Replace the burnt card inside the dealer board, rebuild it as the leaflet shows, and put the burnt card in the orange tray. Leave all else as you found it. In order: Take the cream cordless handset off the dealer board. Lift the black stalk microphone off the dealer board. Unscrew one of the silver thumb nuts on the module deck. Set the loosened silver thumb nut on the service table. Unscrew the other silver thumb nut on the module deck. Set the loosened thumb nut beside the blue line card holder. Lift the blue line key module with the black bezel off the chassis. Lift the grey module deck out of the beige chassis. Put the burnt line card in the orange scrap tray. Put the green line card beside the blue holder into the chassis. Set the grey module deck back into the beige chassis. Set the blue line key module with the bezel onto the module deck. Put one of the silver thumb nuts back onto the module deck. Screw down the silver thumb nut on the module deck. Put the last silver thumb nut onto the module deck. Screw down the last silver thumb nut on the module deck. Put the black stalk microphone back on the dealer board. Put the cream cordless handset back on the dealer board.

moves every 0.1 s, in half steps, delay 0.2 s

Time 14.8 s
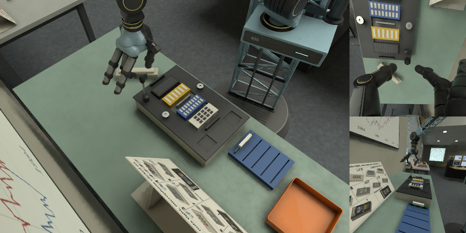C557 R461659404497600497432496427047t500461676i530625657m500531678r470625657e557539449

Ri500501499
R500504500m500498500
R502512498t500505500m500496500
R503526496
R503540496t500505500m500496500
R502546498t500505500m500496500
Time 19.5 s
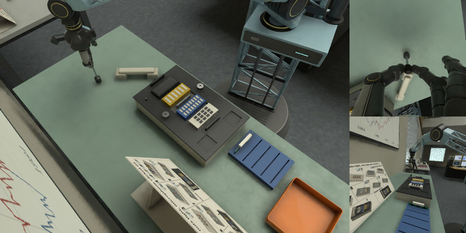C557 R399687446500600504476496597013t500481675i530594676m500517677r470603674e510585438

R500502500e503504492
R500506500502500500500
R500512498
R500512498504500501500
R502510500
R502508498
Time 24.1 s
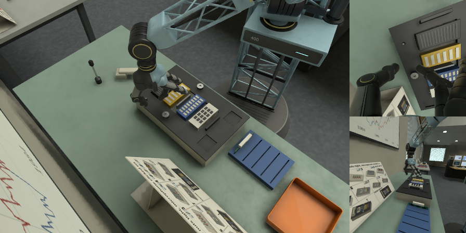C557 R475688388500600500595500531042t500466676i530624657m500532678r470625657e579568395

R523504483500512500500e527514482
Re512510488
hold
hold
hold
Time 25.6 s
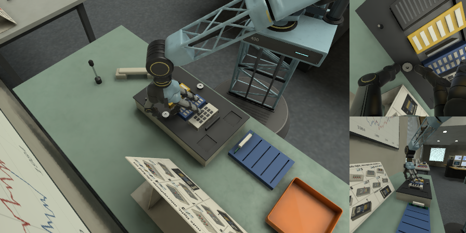C557 R482696382500600500599500517030t500471675i530623658m500524677r470624658e583573390

Ri500505496m500509503
Rm500504501
Rt500499500i500504496
Rt500507500i500503497m500490500r500502498
hold
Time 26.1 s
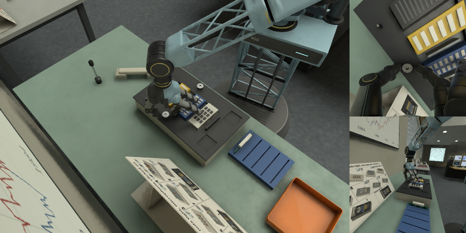C557 R482697382500600500599500517035t500470676i530624658m500528678r470624657e583573390

Ri500502498
Rt500504500
Rt500506499m500494499
Rt500509498m500491497
Rt500510497m500488496
Rt500512496m500486495
Rt500513495m500484494
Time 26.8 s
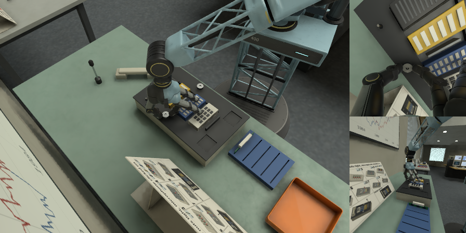C557 R482697382500600500598500517022t500476677i530626655m500521679r470626655e583573390

Rm500482493
hold
hold
R502500500500462498500
R502500500500424498500
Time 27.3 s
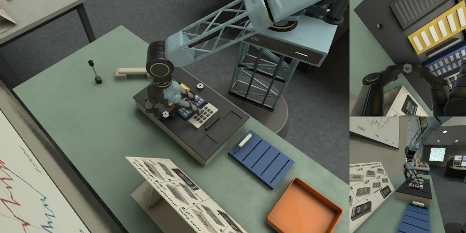C557 R482697382500600500598500517021t500476676i530626655m500521679r470626655e583573390

R500500502500402500500t500501500m500498500
R502500500500400500500t500502499m500496499e478468535
R502500500500400500500t500503499m500494499
R500500500500398500500t500505498m500492497
R500498502500398500500t500507498m500490497
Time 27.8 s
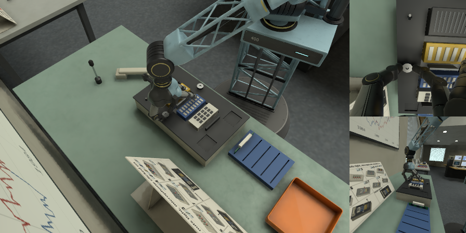C557 R482697382500600500558500581022t500475676i530626655m500521679r470626655e577566398

R498498500500398500500t500509497m500489496
R498498500500398500500
R500498500500398500500
R500498500498398500500t500502500m500497499
R500500500498398498500t500503500m500495499
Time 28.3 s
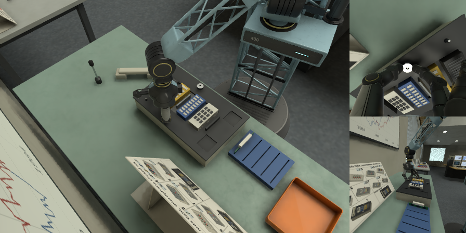C557 R482697383500600501472499596021t500476676i530626655m500520679r470626655e570558408

R498498500500396498500m500493498
R500500498500396500500t500505499m500490497e475486530
R500500498500398500500t500507498m500488496
R500500498498398500500t500508497m500486495
R500500498498398500500
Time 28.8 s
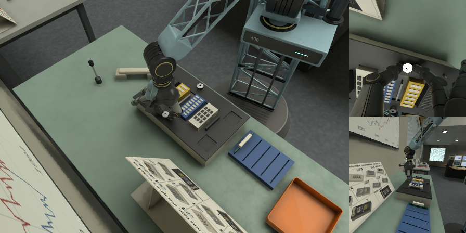C557 R482697383500600501407500537021t500476677i530626655m500521679r470626655e563554417

R500500498498398500500t500501499m500497499
R500500498500398500500t500502499m500495499
R502500498500398500500t500503498m500493498
R502500500500398500500t500505498m500491497
R502500500500398500500t500506497m500489496
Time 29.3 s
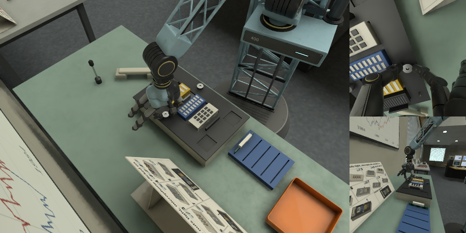C557 R482697382499600500414500449022t500476676i530626655m500521679r470626655e555551427

R500498500500398500500t500507498m500487495
R500498500500398498500
R502498500500398498500
R500500500498398500500
R502498500498398500500
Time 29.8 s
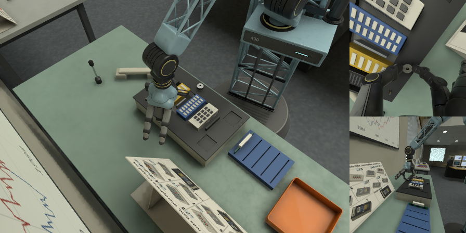C557 R482697382500600501487500401021t500476676i530626655m500520678r470626655e548550435

R500498500500398500500t500502500m500498500
R500500500500396500500t500504500m500497500
R500498500500396500500t500506499m500495499
R500500500498398500500t500509498m500493498e475504530
R500500498498398500500t500510497m500491497
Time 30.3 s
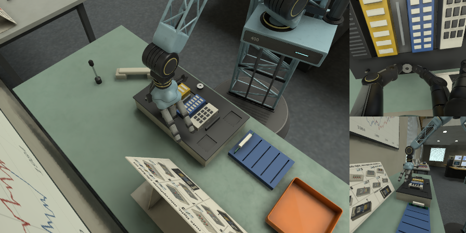C557 R482697383499600500570500429022t500475677i530626655m500521679r470626655e541550445

R502500498500398500500t500511496m500489496
R502500498500398500500
R502500498500398500500
R502500498500398500500t500501499m500497499
R502500498500398500500t500502499m500495498
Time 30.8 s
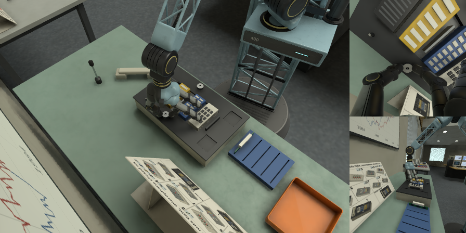C557 R482697383500600500599500511021t500476676i530626655m500521679r470626655e534552453

R502500498498398500500m500493497
R500500500498416500500t500505498m500491496
R500500500500454500500t500507498m500489496
R500500498500486500500t500508497m500487495
hold
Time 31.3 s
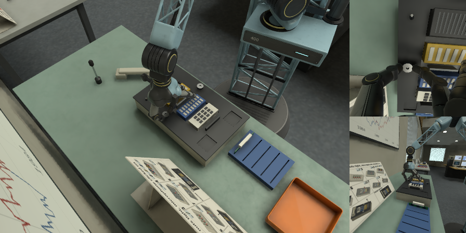C557 R482697383500600500565500576022t500476676i530626655m500521678r470626655e527555460

hold
R502498500500504500500t500501500m500498500
R502496500500514500500m500499500e500500502
R502496500500546498500t500499500m500500499
R500494500500580498500m500500499
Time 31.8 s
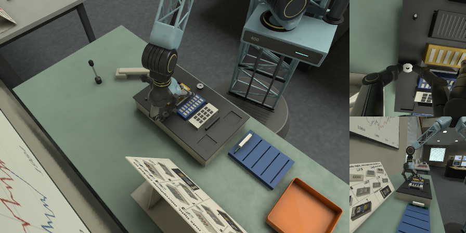C557 R482697383500600500566500575022t500476676i530626655m500521679r470626655e527555460

R500494498500600500500m500501500
R500496500502604500500t500499499m500501500
R500500502502602500500t500497500m500503500
R500502500500602500500t500494500m500506500
R502500500500602500500t500495500i500499501r500499501
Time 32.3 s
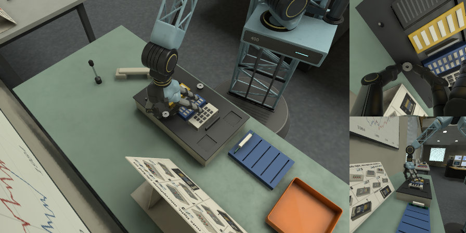C557 R482696382500600500600500502026t500474676i530626655m500523678r470626655e534552453

R500500500500602500500t500497500
R500500500502602498500m500501500
R500500500500602498500i500499501r500499501
R500500500500602500500
R500500500502602500500
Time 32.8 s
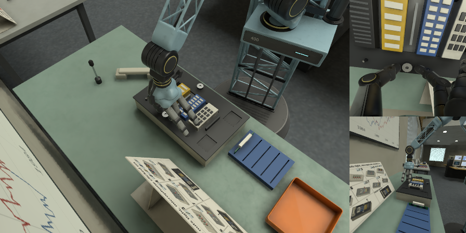C557 R482696382500600500563499422035t500469676i530625656m500528678r470625656e541550445

R500500498502600500500
R500500500500600500500
R500500502500602500500
R500500502500602500500
R500500498502602500500
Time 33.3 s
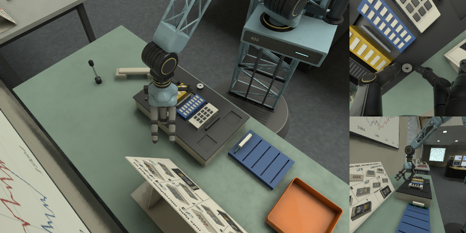C557 R482696383500600500478500402035t500469676i530625657m500528678r470625656e548549437

R500500500502602500500
R500500500500602500500
R500500502500602500500
R500500502500602500500
R500500500500600500500
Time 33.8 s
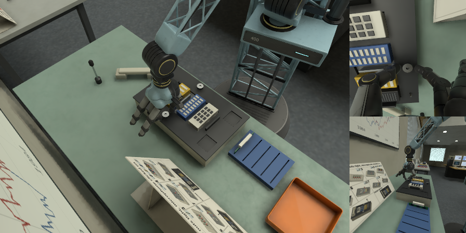C557 R482696383500600500410500457035t500469676i530625657m500528678r470625656e555551428

R500500500500600500500
R500500500502602500500
R502500500502602500500
R500500500500602500500
R500500500500602500500
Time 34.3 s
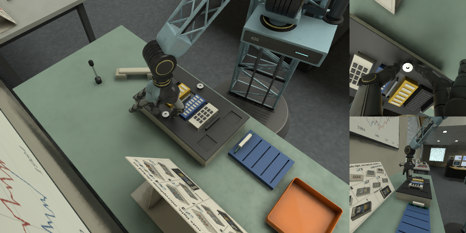C557 R482696383500600500410500544035t500469676i530625657m500528678r470625656e562553419

R500500500500602500500
R502502498502600500500
R500500500502602500500e536522455
R500500502502602500500
R500500500500602500500
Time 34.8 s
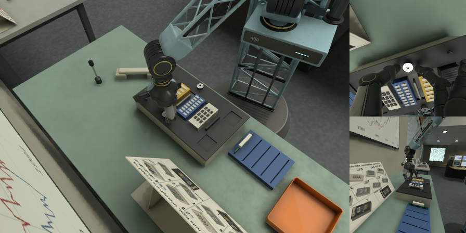C557 R482696383501600500479500598035t500469676i530625657m500528678r470625657e569557409

R500500500500600502500
R500500500500600500500
R502502500502600500500
R500502500502598500500
R500504500500598500500
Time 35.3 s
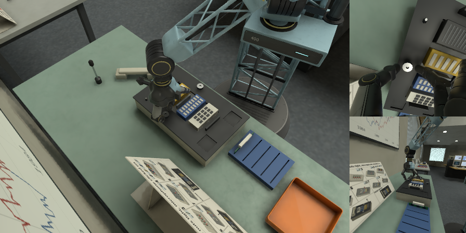C557 R482696383500600500564500577035t500469676i530625657m500528678r470625657e577564400

R500506500500598500500
R500506502500580500500e522536465
R500504500500544500500
R500500500
hold
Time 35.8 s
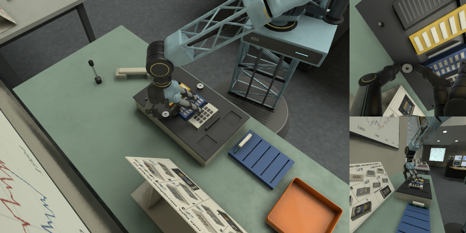C557 R482697382500600500599500517035t500469676i530625657m500528678r470625657e582572391

hold
Rt500508500i500502499m500492500r500502499
Rm500490500
hold
Rt500505500
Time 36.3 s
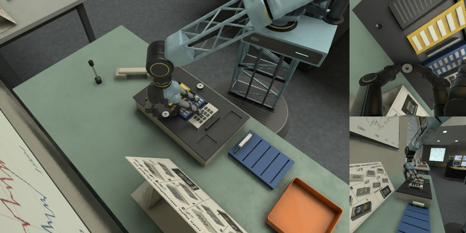C557 R482697382500600500599500516026t500474676i530627655m500523679r470626655e582572391

Rt500508499m500494499
Rt500510498m500492498
Rt500512497m500489496
Rt500513496m500487495
Rt500514495m500485494
Rt500514493m500484493
hold
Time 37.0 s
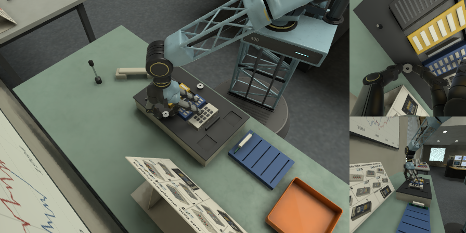C557 R482697382500600500599500516021t500476677i530625656m500521679r470627655e582572391

hold
hold
R502498500500462500500
R502498500500422500500
R502498502500400500500
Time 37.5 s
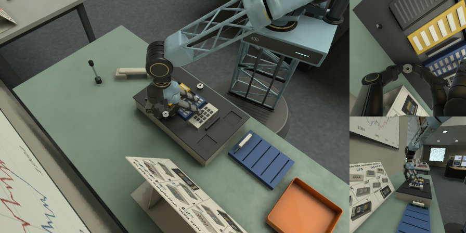C557 R482697382500600500597500524021t500476675i530625656m500521678r470627655e581571392

R502498500500400500500
R502498500500400500500
R500498500500398500500
R500498502500396500500
R500498502498396500500
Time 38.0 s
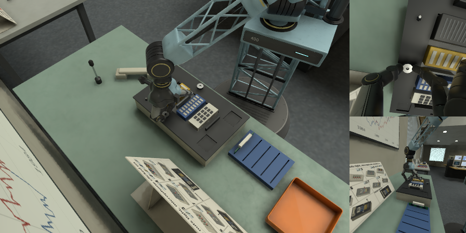C557 R482697382500600500544499590021t500477675i530625656m500521678r470627655e575563401

R500498500498396500500
R500498500500396500500
R500498500500396500500
R500498500498396500500
R500498500498396500500
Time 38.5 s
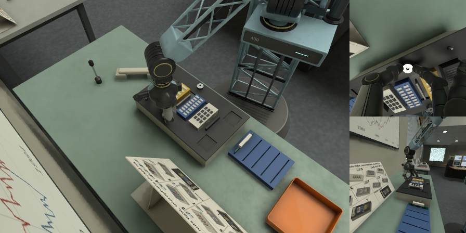C557 R482697382500600501464499593021t500477675i530625656m500521678r470627655e569558409

R500498500500398500500t500500501m500496500
R500498500500398500500t500500502m500494500
R500498500498398498500t500501503m500491500e473488532
R500500500498398498500t500503502m500487498
R500502498500398500500t500505501m500485497
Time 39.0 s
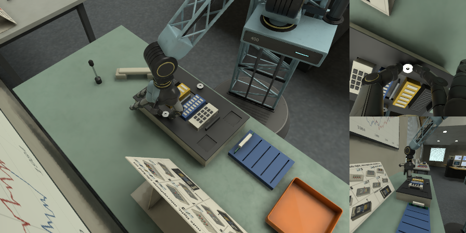C557 R482696383500600500402500520023t500475677i530625656m500522679r470627655e560552421

R502502498500396500500t500507498m500484494
R502502500500396500500
R502502500500398498500
R504502501500398498500t500503497m500499498
R502502500500398498500t500505495m500497497
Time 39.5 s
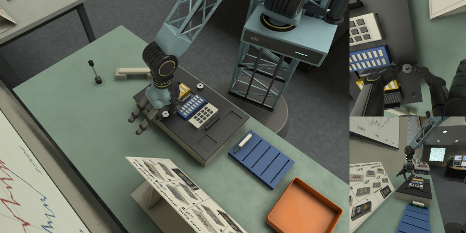C557 R481696382499600500424500435021t500475678i530625656m500520680r470627655e553550429

R502500500498398500500t500506492m500497496
R502500498498398500500t500508492m500493495
R502498500498398500500t500509494m500491496
R500498498500398500500t500510497m500488497
R500498498500398500500
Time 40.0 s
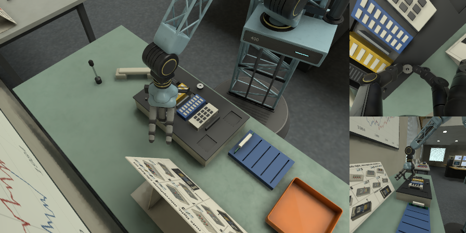C557 R482697382500600500496500400022t500476673i530625656m500521677r470627655e547550437

R500498498500398500500
R500498500500398500500
R500500500500396500500t500503504m500497501
R500500498498396500500t500504506m500495501
R500500498498398500500t500508505m500493501
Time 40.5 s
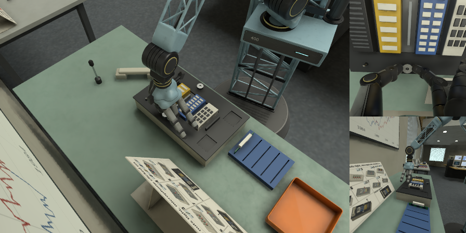C557 R482697383500600500582501442021t500476674i530625656m500521678r470627655e538551447

R500502498500398500500t500509503m500491499
R502504500500398500500t500511499m500489497
R502504500500398498500t500511494m500488494
R502504500500398498500
R502504500500398500500t500500494m500497497
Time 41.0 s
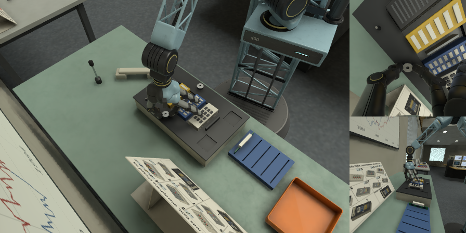C557 R482696383500600500596500529021t500477680i530625656m500521680r470627655e530553456

R502502500498416500500t500497494m500494496e478512525
R502500500498454500500t500496493m500492495
R502500498500486500500t500500493m500489495
Rt500504496m500487496
R498498500t500508500m500486497
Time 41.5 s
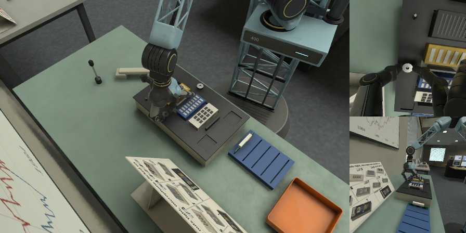C557 R482697383500600500564500576024t500474672i530625656m500520677r470627655e526556461

Rt500508503m500489498
R498498500500504500500t500502501m500496499e495504505
R498500500500512500500t500498498i500501500m500500498e493504507
R498500502500544498500t500497497
R500498500500578498500
